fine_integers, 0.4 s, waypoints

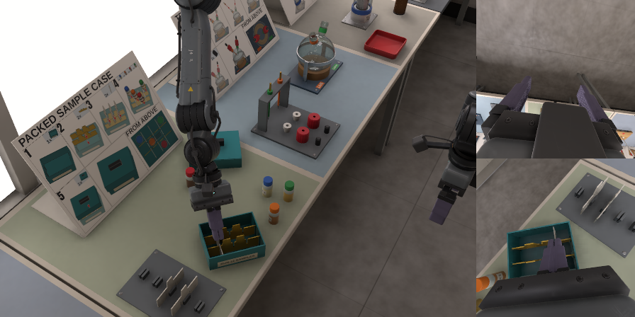R 428 -486 65, 56 19 -80, 32 -95 0, 1. L 463 -9 261, 0 -1 -100, 86 -51 1, 94. Base. Camera 1167 -409 1112, -69 -3 -73, -4 100 0
42794,-48633,6525,-28510,-4660,-9423,90,46287,-922,26149,27169,15543,-47,9400,0,0,0

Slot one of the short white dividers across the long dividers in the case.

42795,-48631,6527,-28536,-4666,-9413,1289,46282,-900,26145,27171,15545,-50,9400,23,-9,2
